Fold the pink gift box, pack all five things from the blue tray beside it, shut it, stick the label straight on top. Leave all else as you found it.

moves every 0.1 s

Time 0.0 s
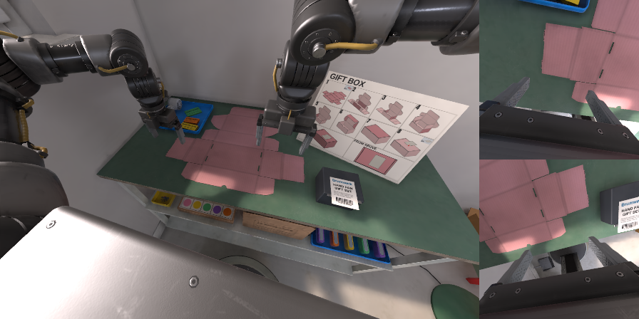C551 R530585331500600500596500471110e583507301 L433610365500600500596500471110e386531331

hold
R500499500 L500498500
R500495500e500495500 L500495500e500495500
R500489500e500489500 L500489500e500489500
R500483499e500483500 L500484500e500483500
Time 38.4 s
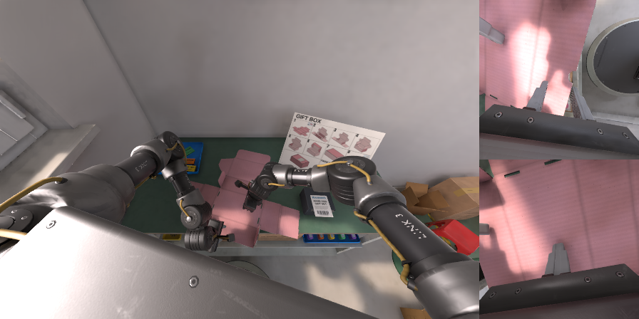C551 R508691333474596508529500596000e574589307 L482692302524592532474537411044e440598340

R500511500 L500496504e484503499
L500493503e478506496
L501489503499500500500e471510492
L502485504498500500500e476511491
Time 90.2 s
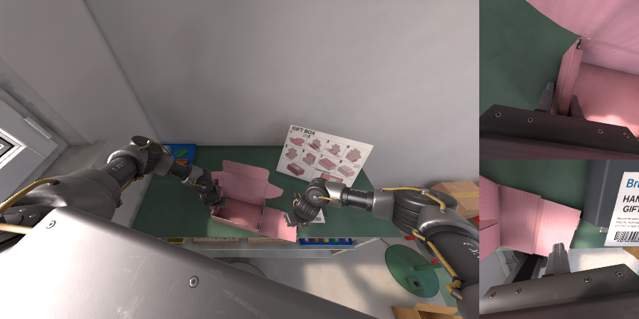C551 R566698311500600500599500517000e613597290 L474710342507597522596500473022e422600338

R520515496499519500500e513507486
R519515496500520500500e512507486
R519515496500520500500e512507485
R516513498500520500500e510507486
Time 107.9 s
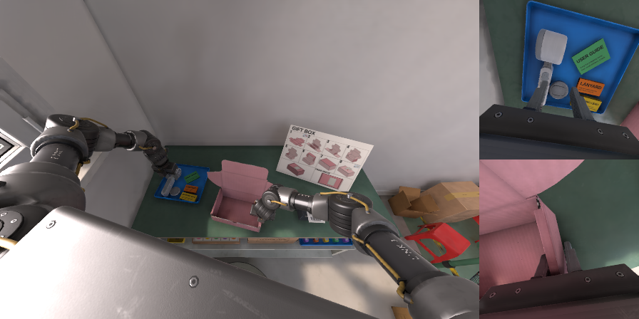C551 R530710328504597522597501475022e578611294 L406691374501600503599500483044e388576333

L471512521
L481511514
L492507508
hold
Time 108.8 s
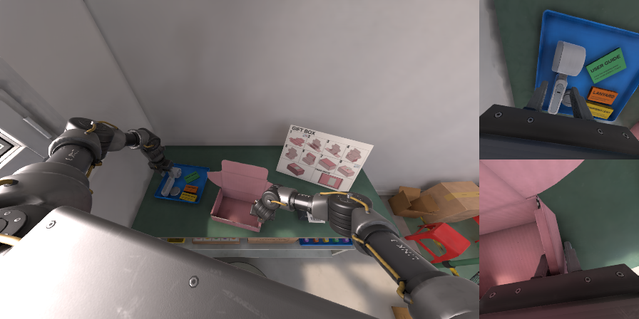C551 R530710328504597522597501475022e578611294 L399694378499600500599501483044e394581335

L504520501499502499500
L504528501
L502529502500501500500
L501524502
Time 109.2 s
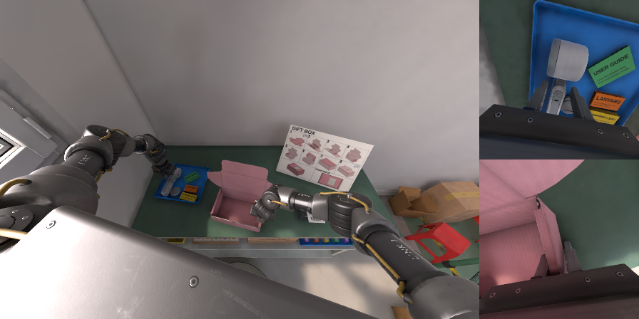C551 R530710328504597522597501475022e578611294 L400703378500600500598500481044e400589335

L500516501
hold
L500504502
hold
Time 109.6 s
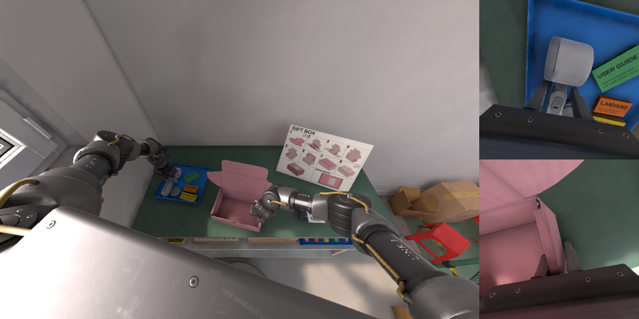C551 R530710328504597522597501475022e578611294 L400707378500600500598500481044e403592335

L500502502499500500474
hold
hold
hold
L501502503
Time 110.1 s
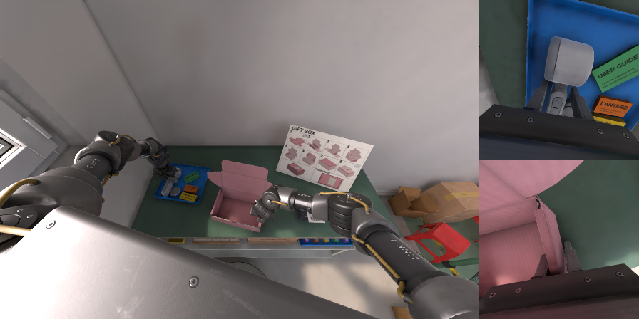C551 R530710328504597522597501475022e578611294 L400707378500600500598500481044e403592335

hold
L500502502
hold
hold
hold
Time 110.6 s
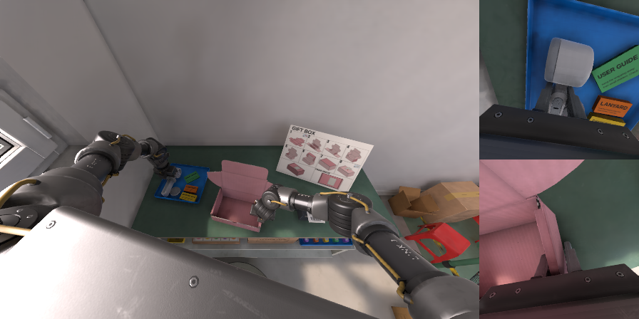C551 R530710328504597522597501475022e578611294 L400707378500600500598500481027e403593335

R501513502502500498510 L500500502
R501503502499496498500 L500493502
R501491500495492499500 L500484502
R501476499493489499500 L501471502e480469502
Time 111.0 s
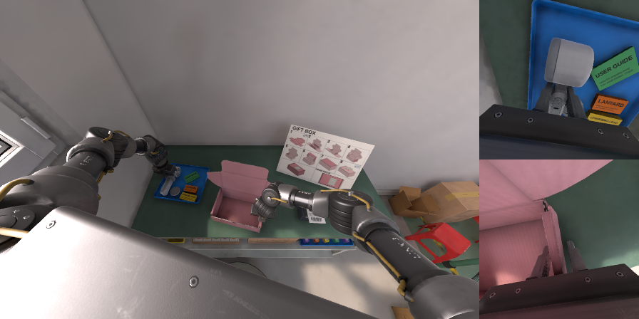C551 R530707326503598517598500483032e578609293 L400703377500600499598500481027e400589333

R500463496492488500500 L503460499500501500500e477463502
R500458495492488500500 L508456492500508500500e475461499
R501458494492488500540 L515459486500515500500e478464498
R505463494496486502540 L524469479500519500500
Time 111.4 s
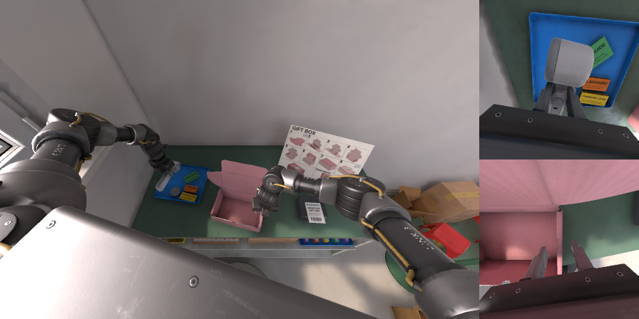C551 R530691325501600507600499500053e581600300 L405686374500600500595500467027e390573334

R512470494502484504533e534480502 L531481475500519500500
R519476492506482506500e545484495 L536491470499520500500
R524481489507482506500e549488489 L539495469499520500500
R527487488507482506500e551492483 L538498468500520500500e502503501
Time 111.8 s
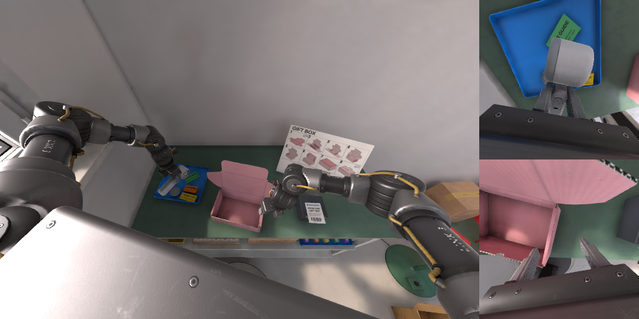C551 R537682321490599514597506525078e598593298 L419682362499600500581500442027e388568333

R528491488507482506500e551493478 L537498469500519499500e503507500
R528492489507482506500 L536499469500519499500
R528492491507483506500 L536499469500519500500
R529491496507482506500 L537499469500520500500
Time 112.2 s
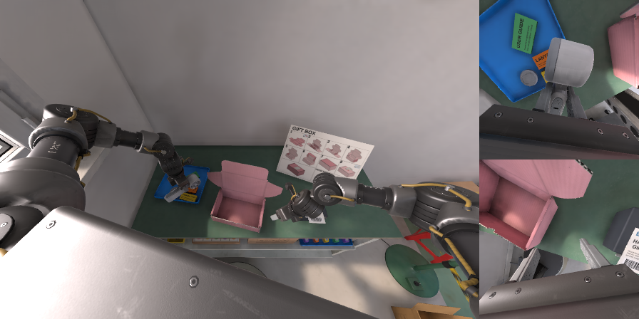C551 R549678317478596520586509550078e619590288 L434682349500600500563500422027e391570334

R530489502507482506500 L539498469499520500500
R529488511507482506500 L541498472499520500500e529505515
R526487520507482506500 L542499474500520500500e534506516
R521487527508482506500 L543500478500520500500e538507516
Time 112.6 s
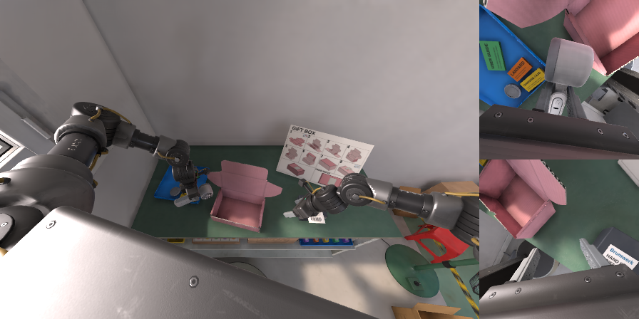C551 R560673323465591522570510571078e632585279 L451681338499600500538500407027e401573340

R516489532508482506500 L543500481500519499500e541508514
R511492535507482506500 L545500483499519499500
R506494538507482506500 L546499485499520500500
R501496539507482506500 L547499486500520500500
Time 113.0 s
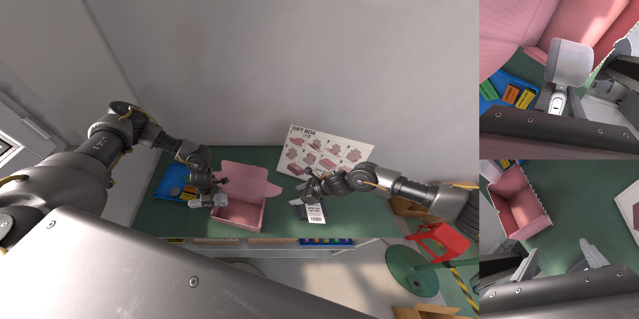C551 R564670338451585520548507587078e633582279 L469681332500600500510500401027e419576346

R497498538507483506500e480496522 L547500487500519500500
R495499533507483506500 L546501486500519500500
R495498527508483505500 L546501486500519500500e552504502
R497499514505489503500 L544502487500512499500e548504499
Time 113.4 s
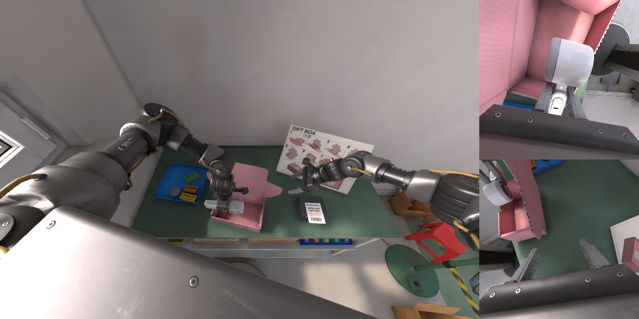C551 R562669349441580515528502596078e624581288 L486682326499600499486499401027e440578347

L542502488
L534503490
L524504493
R499500500 L512503497
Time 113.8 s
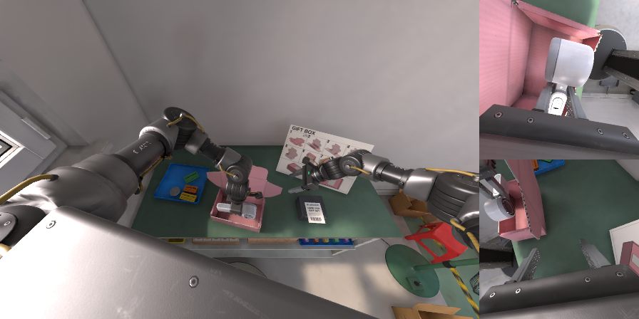C551 R562669351440579515524500597078e623581289 L501683323500600499482499402027e453581346

hold
hold
hold
hold
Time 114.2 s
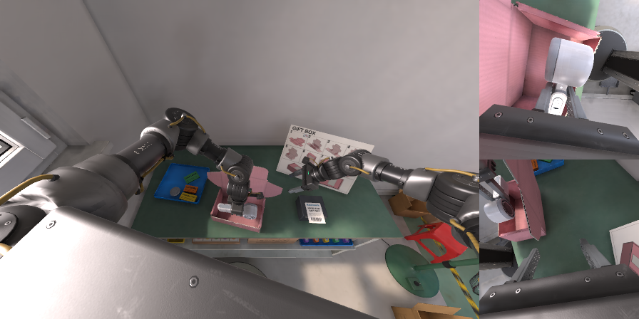C551 R562669350440579515524500597078e623581289 L501683323500600499483500402027e455581346

R501500499 L501499499
hold
R500499498
R500499496
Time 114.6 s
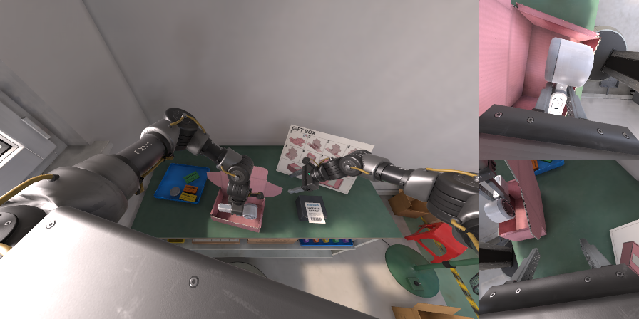C551 R562669350440579515524500597078e623581289 L501683322500600499483500402027e455581346

R500499497
hold
hold
L500510500
